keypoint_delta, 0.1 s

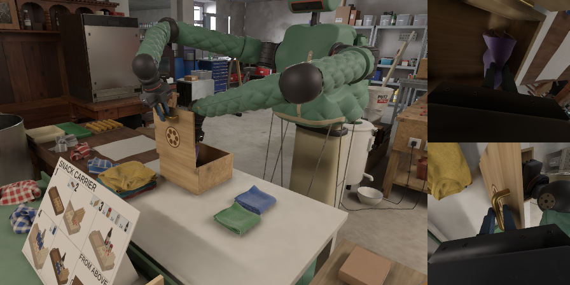R -182 292 1073, 26 92 28, 63 -38 68, 18. L -113 481 1220, -26 93 24, -69 -36 63, 16. Camera 616, 1 35 94, 100 -2 0

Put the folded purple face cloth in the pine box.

R500500500 L512516489507504493498498502
